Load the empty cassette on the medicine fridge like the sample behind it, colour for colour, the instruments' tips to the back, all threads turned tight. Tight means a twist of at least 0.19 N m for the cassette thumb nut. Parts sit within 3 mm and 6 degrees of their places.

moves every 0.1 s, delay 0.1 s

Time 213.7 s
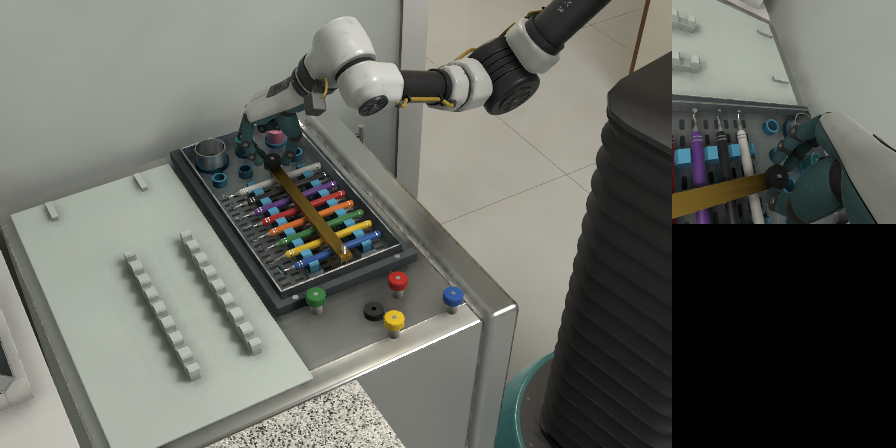C542 R471714526497600501400497498024t514527624i524566625m506566626r490541559l478540554e561697564

R501498500499448500500t501500500r500499504l501499503
R502498500499451500500r500499504
R501498500499453500500t500501500r500500502
R500498500499455499500i500501500r500500502l500500502
R500498501499457499500r500500502
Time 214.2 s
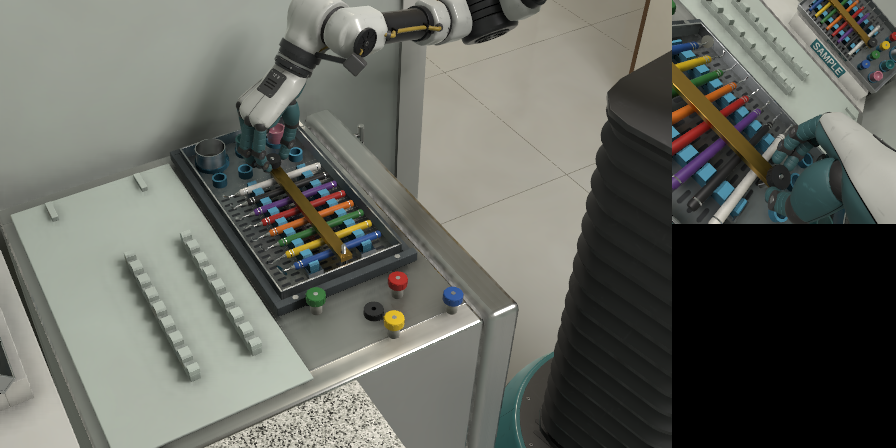C542 R472714526498600498439497421024t515527624i524566625m506566626r490540564l478539557e555682585

R500498501499457499500l500500502
R500498501500455500500
R500497500500456500500
R501497499499459500500
R501498499500464500500
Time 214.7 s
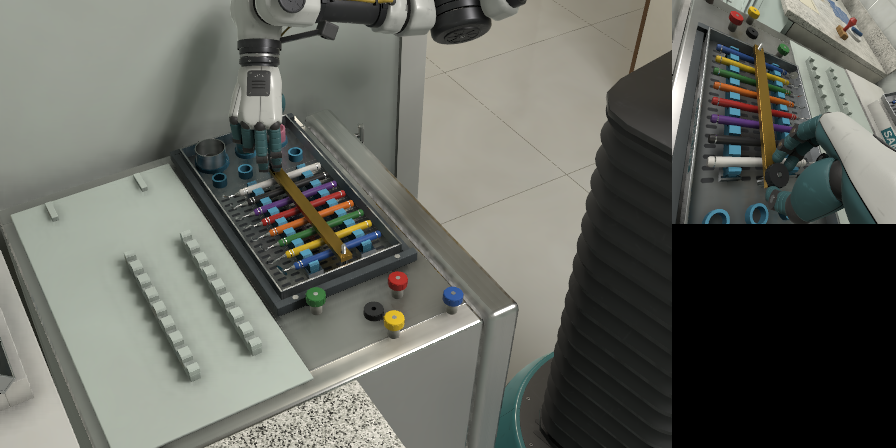C542 R471714526500600496512496401024t515527624i524567625m506566626r490540565l478539559e542675568

R502498500500466500500t500503500i500498500m500495499r500500501
R503497500500473500500t500505500i500497500m500494499
R503497499501482500500t501500500i500497501m500494500
R502498500501492501500i500497501m501500500
R502498500501501501500t500500499i500495500
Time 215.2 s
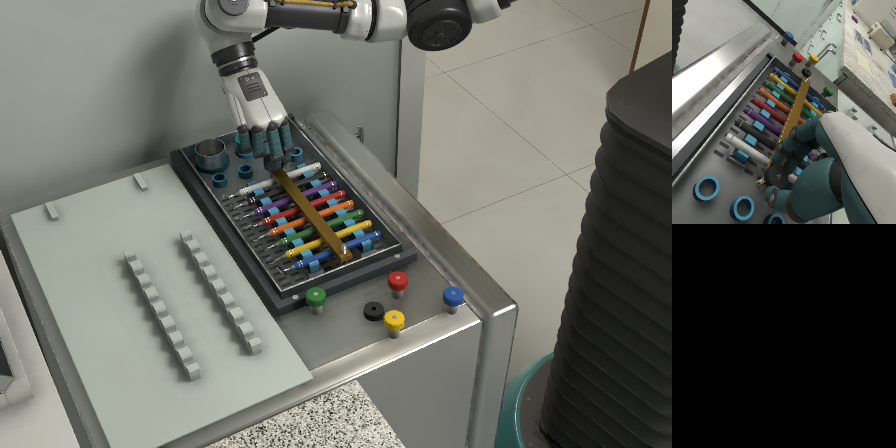C542 R471714525502600496551496414021t516526625i524563626m506561626r490540566l478539559e534665551

R502498502501513501500i500494500m500502500
R502498502501524500500t500504499i499498499m500498499
R502498501500530500500t501510498i499495498m499495498r500500498l501500499
R502499501500534500500t502516496i498493497m499492497r500500497l501500497
R501499500500539500500t502516496i498491497m499491497r500500497
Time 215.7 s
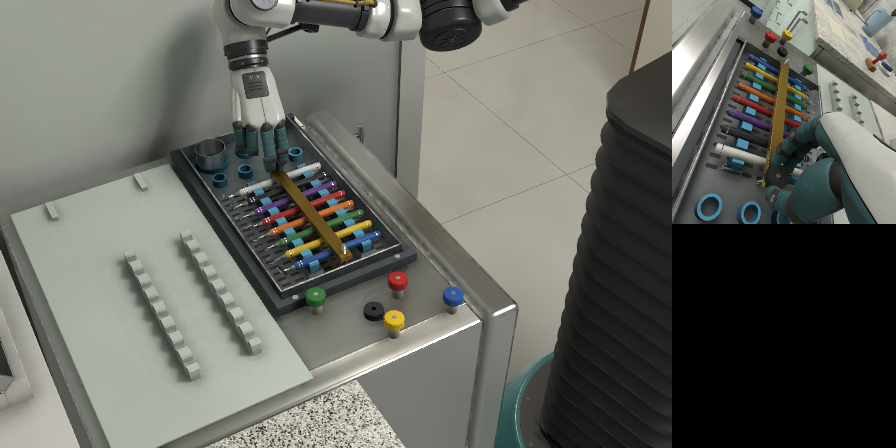C542 R471714526501600497512497401018t515529624i524562626m506562625r490540565l479539558e542675568

R501498500500543500500r500500497l501500497
R502498500499545501500r500500497
R501498500499545501500r500500497l500501498
R501498499499544501500r500500497l500500498
R501498499500545501500
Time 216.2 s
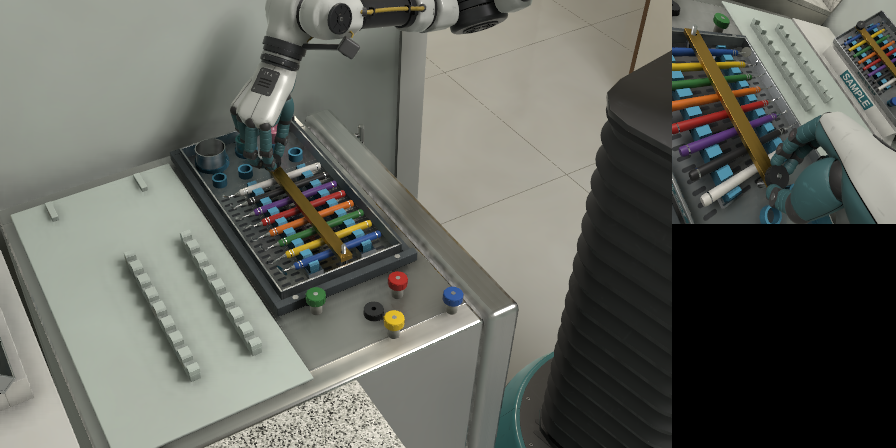C542 R471714526498600497437497422017t515529624i524561625m506562625r490540560l479540554e554681585

R501498499500546501500t502514496r500501497l500501498
R501498499500548500500t502515496l500501498
R501498499500550500500
R500498500501553500500r499501499l500501499
R501498500501555500500
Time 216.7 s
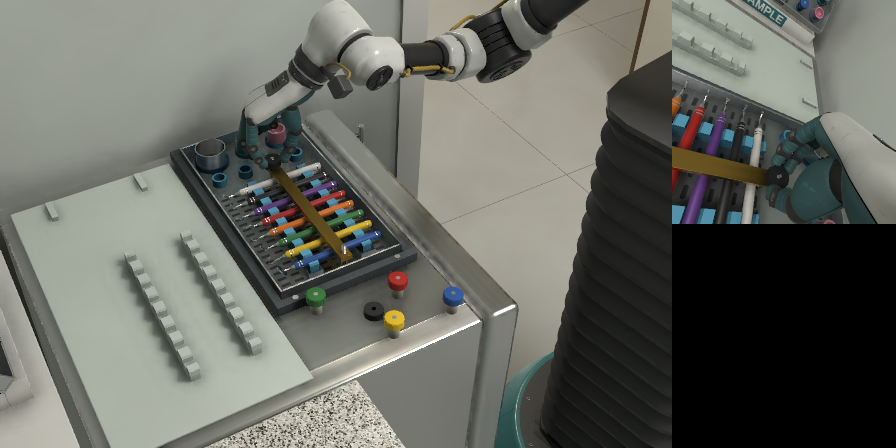C542 R471714526497600499400497499017t516529624i524561625m506561625r490541557l479541552e561697565

R501498500501556500500
R501498500501557500500t501515496r500501499
R501498500501558500500
R501498500501557500500
R501498500501547500500
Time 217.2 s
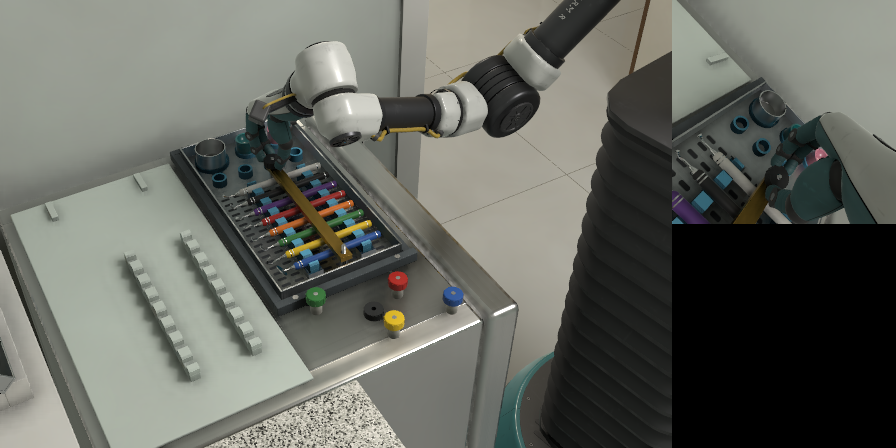C542 R471714526498600502448497586017t515529624i524561625m506561625r490542556l478541551e555692533

R501498500501529500500
R502498500500514500500
hold
hold
R501498500500498500500t501510498i499495499m500495498r500501500
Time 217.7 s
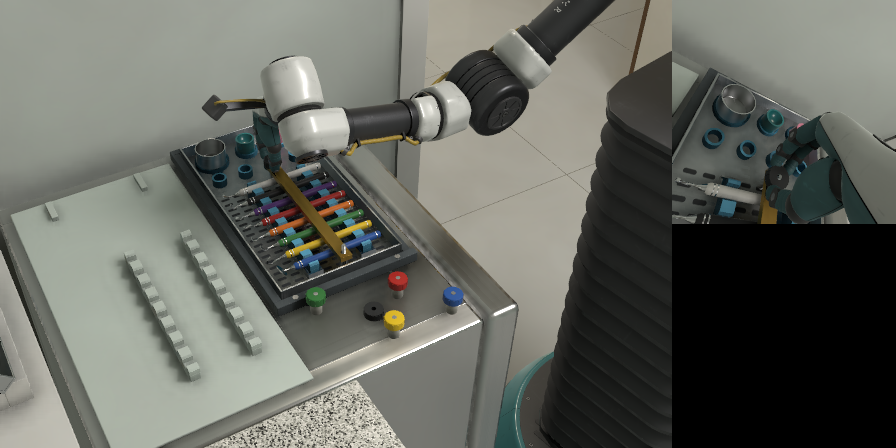C542 R471714526499600503474497597017t515529624i524561625m506561625r490542556l478541551e551687528

R501498499500492500500t500503499i500498499m500498499
R501498499500474500500t500499500i500501500m500501500r500499500
R501498500500455500500t500497500i500503500m500503500r500499500
R502498500500446500500m500503500
R502498501500444501500t500498500
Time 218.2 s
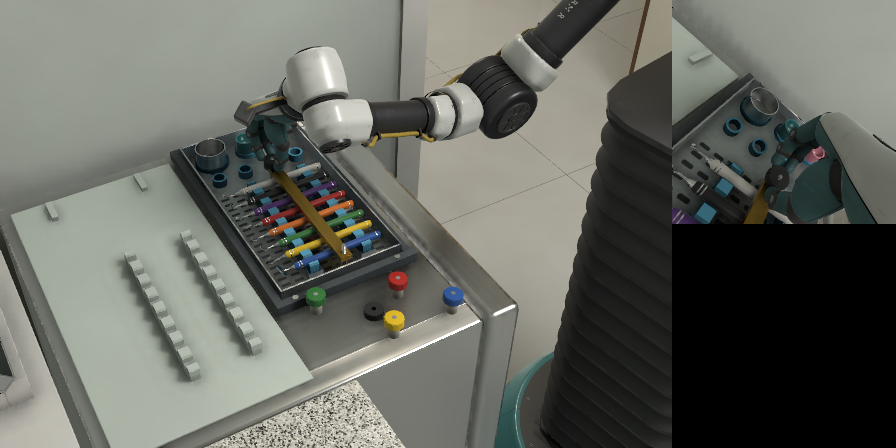C542 R471714526498600502427497568023t515526624i524564626m506564626r490542556l478541551e559696539

R501498500500444501500t500501500
R501498500500444500500i500502500m500502500r500499502l500499502
R502498499500444500500r500498503l500499504
R502498499499446500500
R502498500499449499500r500500502l501499503
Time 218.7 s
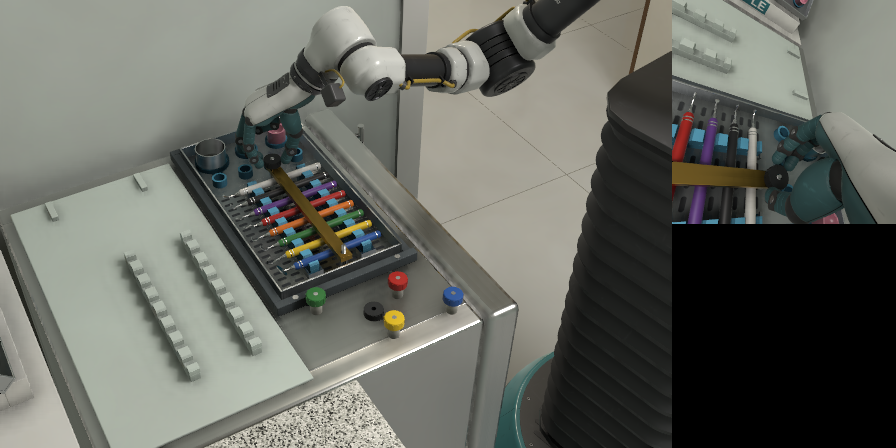C542 R471714526496600500404497473025t515526624i524566626m506567626r490540559l478540555e560693573

R501497500499452499500r500500502l501499503
R500497500499454500500m501500500r500501504l501499503
R500497501499455500500r500501504
R500498501499457499500r500501503l500500502
R500498501499456499500r500500502
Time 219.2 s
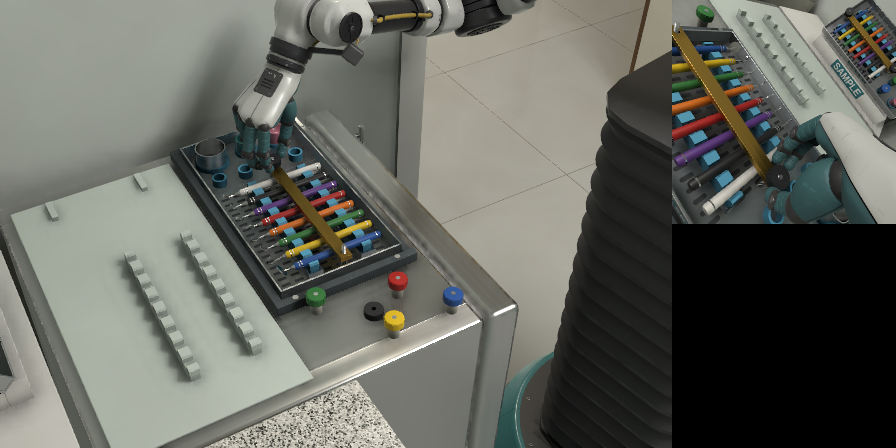C542 R472714526498600498456498410025t515527624i524566626m507567626r490541564l479539558e552679584

R500498500499455500500l500500501
R500497500499457500500r500499501
R501497499500461500500
R502498499500464500500
R502498500500468500500t500505500i500494500m500494500
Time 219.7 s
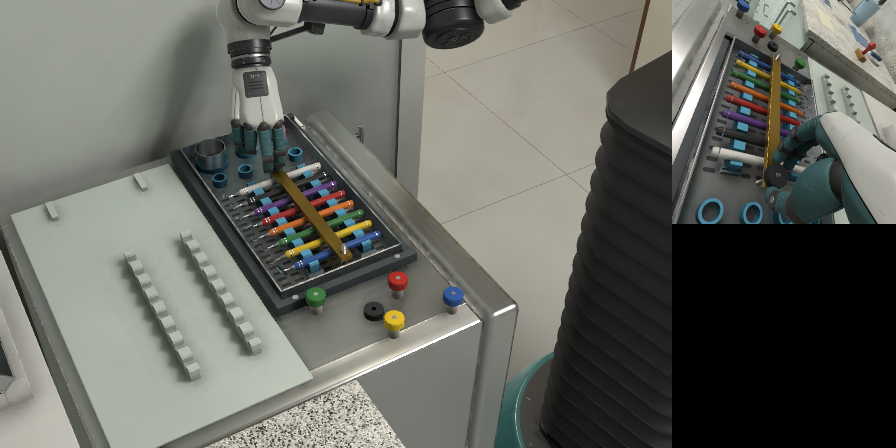C542 R471714526501600496528496404025t515527624i524566626m507567626r490540566l479539559e539672562

R502497500500476500500
R503497500501485501500t500501500i500494500m500494500
R503498500501495501500t500502499i500497499m500499499
R502498500501505500500t500509498i499495498m499497498
R501498502501517500500t500517496i499494498m499495498r500500497l500500497
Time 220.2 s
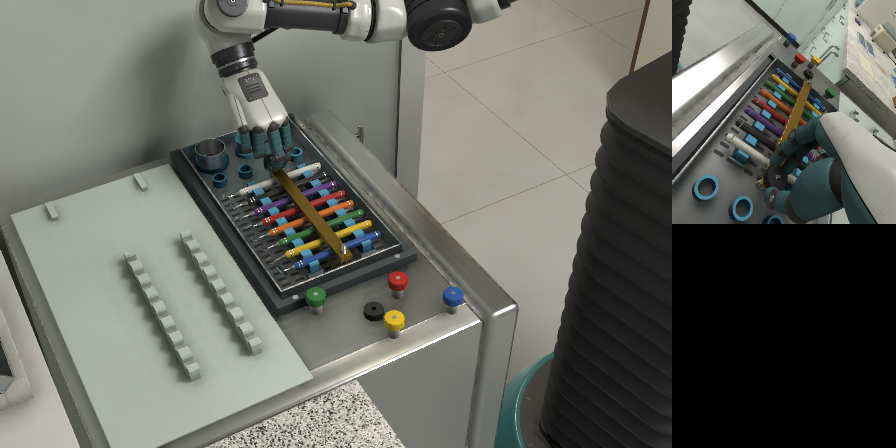C542 R471714525502600497548496412020t516527625i524562626m506562625r490540566l479539559e534666552

R502498501500526501500t501520494i498492497m499493497l501500497
R502498500500531501500t501518495i498491497m500492497r500500497
R502498500500535500500r500500497l501501498
R501498500500540500500t502516495l501500498
R501498500500544500500t502515496r500500497l500500498
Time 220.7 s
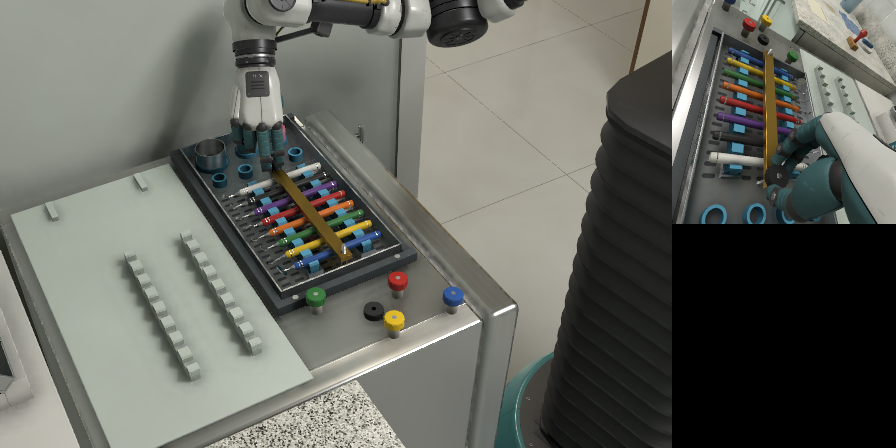C542 R471714526500600497492497400017t514529625i524562626m506562626r491540561l479540555e546677575

R502498500500544501500t502517495r500500497l500500498
R502498499499543501500t502515496l500500498
R501498499499544500500t502512497i499493498m500493497r499501498l500501498
R501498499499546500500
R501498499500547500500t502514496l500501499
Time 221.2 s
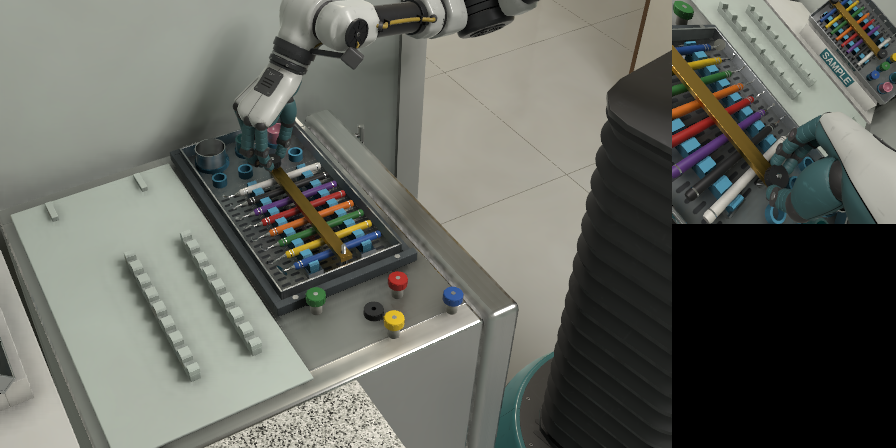C542 R471714526497600498422497437018t515529625i524561626m507562625r490540557l479540552e557684584

R501498499500549500500t503516496i498492498m499492497r500501499l500501499
R501498499501551500500t503517495
R501498499501554500500r500501499l500501499
R500498499501556500500r500502499
R501498499501557499500i499492497
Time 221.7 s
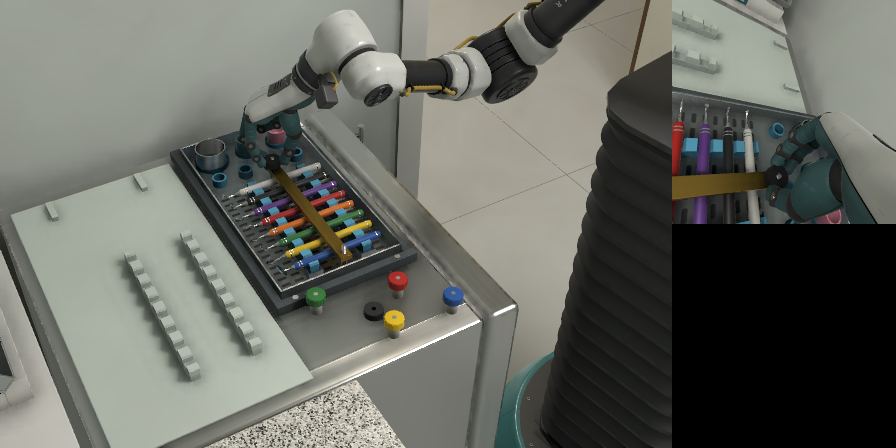C542 R471714526496600500403496525018t515529625i524561626m506562625r490542556l478542551e562699556

R501498499501557499500
R501498499501557499500
R501498499501556499500
R501497500501542499500
R501497500501525500500
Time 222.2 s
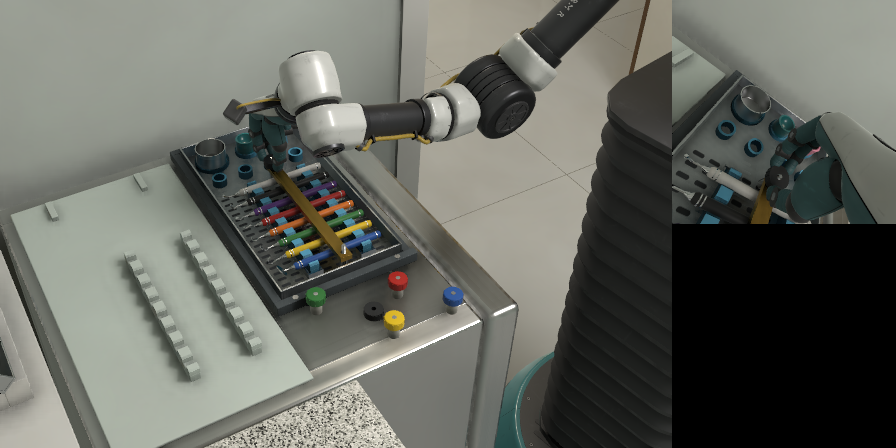C542 R471714526499600503464496593017t514529625i524560625m506562625r490543556l478542551e553689530

R502497500500511500500
hold
Rt505518495
Rt504517495i498494498
Rt504515496m500494497
